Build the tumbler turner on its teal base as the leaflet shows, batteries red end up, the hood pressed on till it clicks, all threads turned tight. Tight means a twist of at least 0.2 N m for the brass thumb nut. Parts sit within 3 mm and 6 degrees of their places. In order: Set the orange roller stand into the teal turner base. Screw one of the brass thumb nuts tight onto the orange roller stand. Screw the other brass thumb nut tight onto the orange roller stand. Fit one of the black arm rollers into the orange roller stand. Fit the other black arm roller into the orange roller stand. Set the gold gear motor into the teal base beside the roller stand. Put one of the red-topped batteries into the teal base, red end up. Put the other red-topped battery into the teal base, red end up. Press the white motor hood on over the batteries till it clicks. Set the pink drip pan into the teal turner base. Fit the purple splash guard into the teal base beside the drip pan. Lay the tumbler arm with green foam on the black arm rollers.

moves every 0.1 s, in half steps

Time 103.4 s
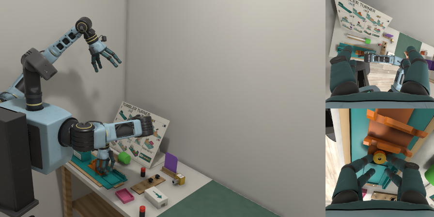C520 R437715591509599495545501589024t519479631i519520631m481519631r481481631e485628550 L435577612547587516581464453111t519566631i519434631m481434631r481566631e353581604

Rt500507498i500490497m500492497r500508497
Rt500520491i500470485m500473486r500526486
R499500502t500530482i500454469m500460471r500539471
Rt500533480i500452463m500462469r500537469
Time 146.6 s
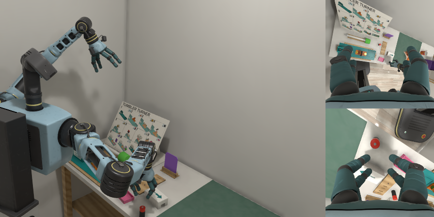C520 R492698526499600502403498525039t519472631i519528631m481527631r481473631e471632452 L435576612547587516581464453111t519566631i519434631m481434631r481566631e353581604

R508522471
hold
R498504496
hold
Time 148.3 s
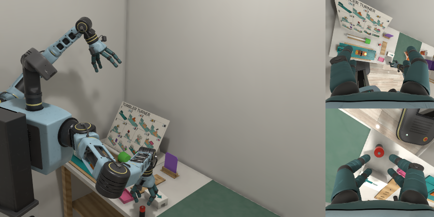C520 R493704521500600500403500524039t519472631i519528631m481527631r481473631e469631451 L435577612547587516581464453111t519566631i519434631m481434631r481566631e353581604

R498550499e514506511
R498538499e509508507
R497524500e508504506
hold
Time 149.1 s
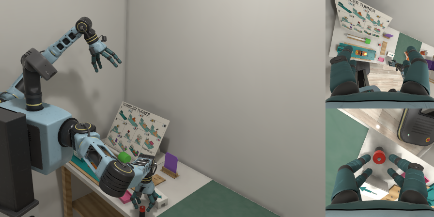C520 R493712521500600500403500524034t519475631i519526631m481525631r481475631e472631452 L435577612547587516581464453111t519566631i519434631m481434631r481566631e353581604

Rt500512500i500489500m500489500r500512500
Rt500502499i500496499m500497499r500504499
Rt500507497i500489496m500489496r500511496
Rt500513495i500480492m500482492r500518492
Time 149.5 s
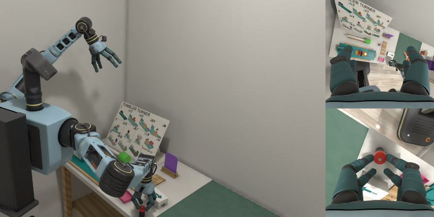C520 R493712521500600500403500524021t519482630i519519631m481515630r481486630e472631452 L435577612547587516581464453111t519566631i519434631m481434631r481566631e353581604

Rt500517494i500476490m500478490r500522490
Rt500515494r500516492
Rt500516494i500475489
Rm500489495
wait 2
R496474502
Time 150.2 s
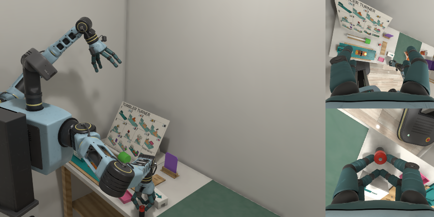C520 R493712521500600500403500524019t519483630i519519631m481506627r481495626e472631452 L435577612547587516581464453111t519566631i519434631m481434631r481566631e353581604

R493450512501498498500
R481432541501494498500
R468430574500486500500e549504541
R455440604498480499500e582502574
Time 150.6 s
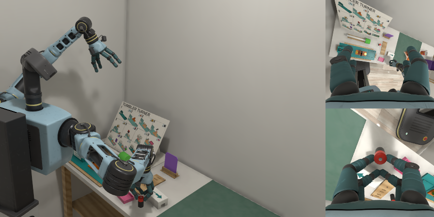C520 R490702529500600500402500520019t519483630i519519631m481506627r481495626e474631454 L435576612547587516581465453111t519566631i519434631m481434631r481566631e353581604

R447454621500474500500e598492602
R439466625500474500500e600484623
R430472623500476500500
R418474619500478500500
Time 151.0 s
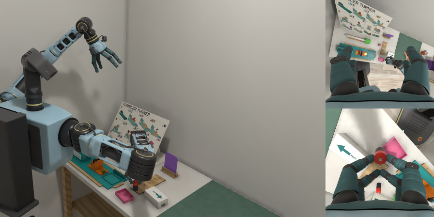C520 R480696549501600499400501506019t519483630i519519631m481506627r481495626e490629472 L436577612547587516581465453111t519566631i519434631m481434631r481566631e353581604

R410476615502480501500
R404476610502478501500
R399476607502472501500
R396476604502468501500e513462662
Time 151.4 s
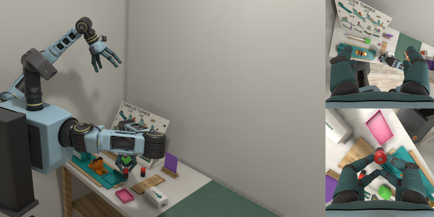C520 R465692567501600499400501492019t519483630i519519631m481506627r481495626e499623498 L435577612547587516581465453111t519566631i519434631m481434631r481566631e353581604

R393476602502466501500e496462662
R393476602502466501500
R390476599502466501500
R388476598502468501500
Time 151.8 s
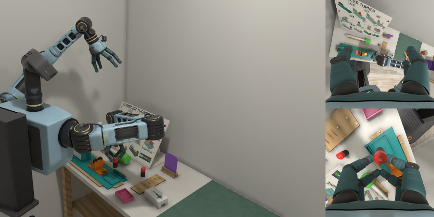C520 R449688584501600499404501473019t519483630i519519631m481506627r481495626e497617525 L435577612547587516581465453111t519566631i519434631m481434631r481566631e353581603

R387476597503468502500
R388476595503470502500e433488625
R386476594503470502500e424490618
R386476594502472501500e414494611
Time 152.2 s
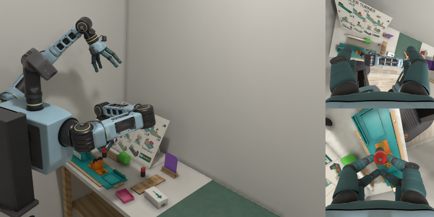C520 R431684600501600500410501457019t519483630i519519631m481506627r481495626e487615547 L435576612547587516581465453111t519566631i519434631m481434631r481566631e353581604

R385478593502472501500e406498602
R386478594502470501500e398502593
R386478594502470501500e389504584
R390480592503464502500e388508573
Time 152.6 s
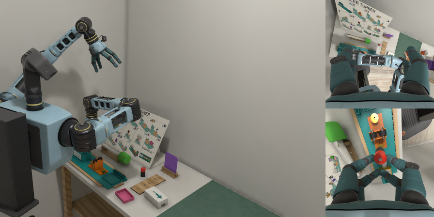C520 R415681613501600499417501444019t519483630i519519631m481506627r481495626e470615563 L435577613547587516581465454111t519566631i519434631m481434631r481566631e353581604

R393486589503462502500e383512563
R395498586503466502500e377520554
R401512582502476501500e369528545
R419530569
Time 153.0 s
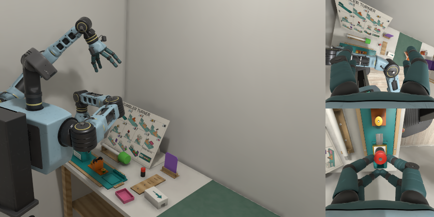C520 R395681630501600499430500429019t519483630i519519631m481506627r481495626e450617573 L435577613547587516581465454111t519566631i519434631m481434631r481566631e353581604

R441544550
R468540528504498501500
R487530513
hold
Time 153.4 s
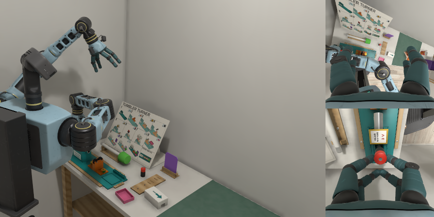C520 R389687634501600499431500428019t519483630i519519631m481506627r481495626e438622576 L435577613547587516581464453111t519566631i519434631m481434631r481566631e353581604

hold
hold
hold
hold
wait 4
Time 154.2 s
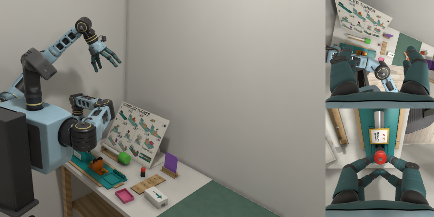C520 R390688635500600500431500428019t519483630i519519631m481506627r481495626e438623576 L435577613547587516581464454111t519566631i519434631m481434631r481566631e353581604

hold
hold
R502498497
hold
hold
R502500497
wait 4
R502502497
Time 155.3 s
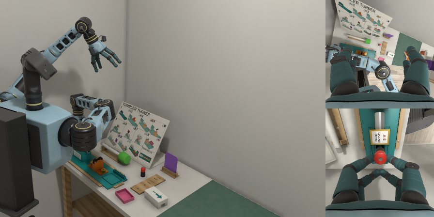C520 R390688635500600500431500428019t519483630i519519631m481506627r481495626e439623576 L435577613547587516581464453111t519566631i519434631m481434631r481566631e353581604

R502506497
R502510497
R502512497
R501514496
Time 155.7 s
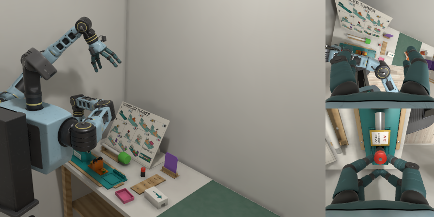C520 R390689635500600500431500428019t519483630i519519631m481506627r481495626e439624576 L435577613547587516581464453111t519566631i519434631m481434631r481566631e353581604

R500514497
R500514497
R500512497
R500512497
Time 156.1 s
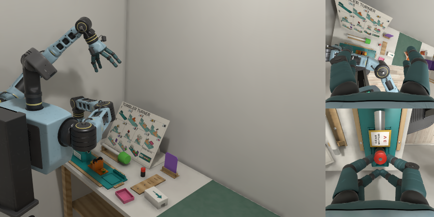C520 R390692635500600500431500428019t519483630i519519631m481506627r481495626e439625576 L435577613547587516581464454111t519566631i519434631m481434631r481566631e353581604

R500512497
R501514498
R500514497
R500514497
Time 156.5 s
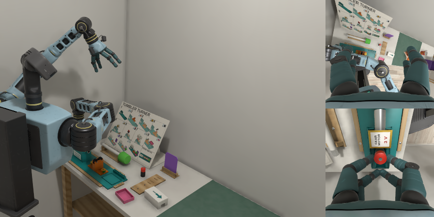C520 R391694635500600500431500428019t519483630i519519631m481506627r481495626e438626576 L435577613547587516581464453111t519566631i519434631m481434631r481566631e353581604

R500512497
R500512497
R500508497
hold
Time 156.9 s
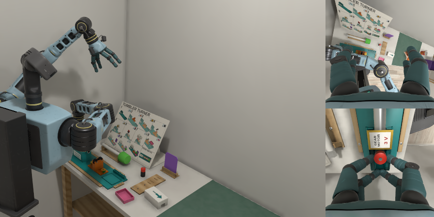C520 R390697635500600500431500428019t519483630i519519631m481506627r481495626e438628576 L435577613547587516581464453111t519566631i519434631m481434631r481566631e353581604

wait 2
Rt500511496i500480492m500491496r500508496
Rt500504499i500493498m500497499r500503499
Rt500499500i500501500m500501500r500499500
Rt500497500i500503500m500503500r500497500
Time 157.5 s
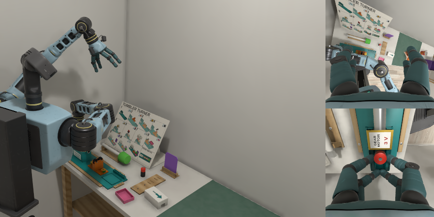C520 R390697635500600500431500428021t519483631i519520631m481507627r481494627e438628576 L435577613547587516581464454111t519566631i519434631m481434631r481566631e353581604

Rt500495500i500505500m500505500r500495500
Rt500493500i500506500m500512502r500488502
Rt500495500i500504500m500513503r500486503
Ri500501500m500512503r500488503
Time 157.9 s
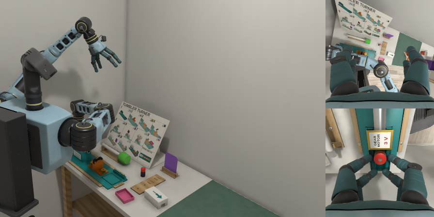C520 R390697635500600500431500428033t519476631i519526631m481516629r481485628e438628576 L435577613547587516581464453111t519566631i519434631m481434631r481566631e353581604

Ri500499500r500492502
Rm500505501
Rr500497501
hold
hold
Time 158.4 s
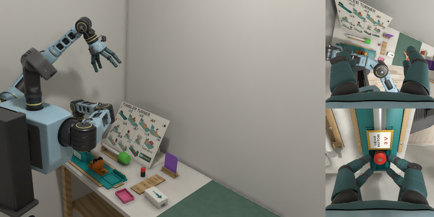C520 R390697635500600500431500428033t519475631i519525631m481524631r481476631e438628576 L435577613547587516581464453111t519566631i519434631m481434631r481566631e353581604

R501476498
R506452495e509472502
R531434486e538458497
R561430474t500498500i500502500m500503500r500497500e574454486
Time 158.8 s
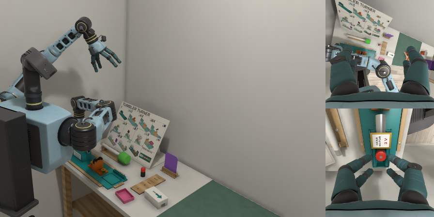C520 R392691634500600500431501428033t519475631i519525631m481524631r481476631e440624576 L435576613547587516581464453111t519566631i519434631m481434631r481566631e353580604

R593448461502500501500e606460474
R615466453502500504500
R626488449504500505500
R630500447504500505500
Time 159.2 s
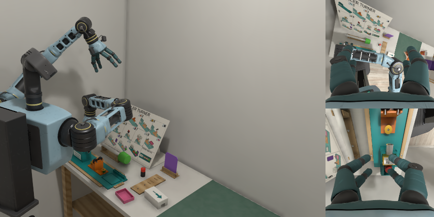C520 R408684628499600502431501428037t519473631i519526631m481527631r481473631e459618570 L435577613547587516581464453111t519566631i519434631m481434631r481566631e353581604

R630506447504500505500e615496430
R630508447502500504500
R630510447502500504500
R630510447
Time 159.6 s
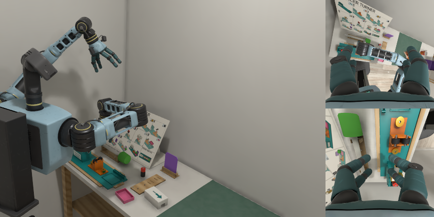C520 R432686619495600505431500428037t519473631i519527631m481527631r481473631e478618557 L435577612547587516581464453111t519566631i519434631m481434631r481566631e353581604

R630510447502498504500
R630510447e570506407
R629510448503500502500e562504401
R629512448503500502500e551506405
